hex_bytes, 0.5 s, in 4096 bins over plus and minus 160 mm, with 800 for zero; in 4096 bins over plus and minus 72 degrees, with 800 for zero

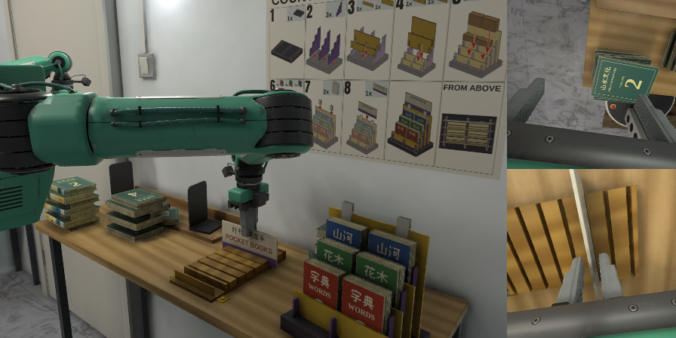R -14 414 1021, -1 100 1, 64 0 77, 19. L -637 187 1415, 1 100 1, 73 0 -69, 110. Base. Camera 1283, 0 24 97, 100 1 0

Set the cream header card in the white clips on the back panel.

8017FB85C800800800D30800800800800800800000800800800
